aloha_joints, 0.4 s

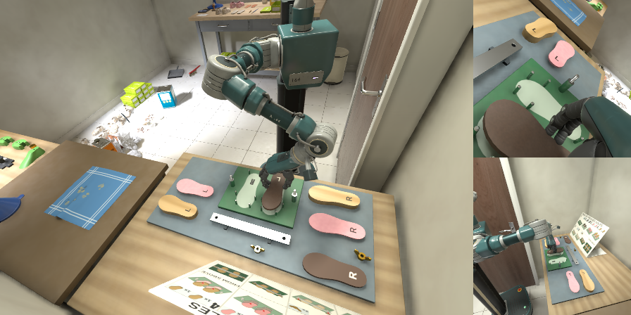R joints 104 23 -119 89 95 -104 166, 526 -140 65, -1 -1 -100, -26 -97 2, 40, tips 15 22 124, 23 79 125, 6 76 125, -10 42 56, -22 42 51. Torso joints 610. Base. Camera 976 -195 647, -71 -10 -70, -2 99 -12
[1.813, 0.397, -2.072, 1.561, 1.656, -1.821, 2.902, 0.42, 0.015, 0.022, 0.124, 0.023, 0.079, 0.125, 0.006, 0.076, 0.125, -0.010, 0.042, 0.056, -0.022, 0.042, 0.051, 0.610, 0.000, 0.000, 0.000]

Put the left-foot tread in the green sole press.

[1.798, 0.392, -2.076, 1.557, 1.647, -1.812, 2.907, 0.27, 0.017, 0.041, 0.119, 0.023, 0.069, 0.124, 0.006, 0.066, 0.123, -0.011, 0.042, 0.056, -0.021, 0.041, 0.052, 0.610, 0.000, 0.000, 0.000]
